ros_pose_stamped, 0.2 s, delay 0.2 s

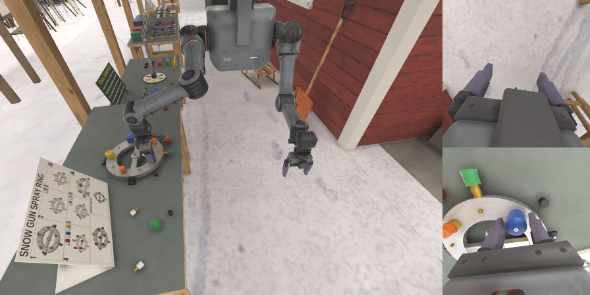R 383 -503 67, 0 0 -100, 99 11 0, 49. L 542 206 48, 0 0 -100, 0 -100 0, 94. Base. Camera 1157 -175 832, -73 4 -69, 8 100 -3
right_pose: {position: {x: 0.3833, y: -0.5027, z: 0.0671}, orientation: {x: 0.665, y: 0.747, z: 0.000, w: 0.002}}
right_gripper: {position: 0.0492}
left_pose: {position: {x: 0.5421, y: 0.2062, z: 0.0478}, orientation: {x: -1.000, y: 0.000, z: 0.000, w: 0.000}}
left_gripper: {position: 0.0940}
base: {forward: 0.0000, left: 0.0000, turn_left: 0.000}

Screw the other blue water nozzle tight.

right_pose: {position: {x: 0.3832, y: -0.5030, z: 0.0672}, orientation: {x: 0.668, y: 0.744, z: 0.000, w: 0.002}}
right_gripper: {position: 0.0322}
left_pose: {position: {x: 0.5424, y: 0.2060, z: 0.0477}, orientation: {x: -1.000, y: 0.000, z: 0.000, w: 0.000}}
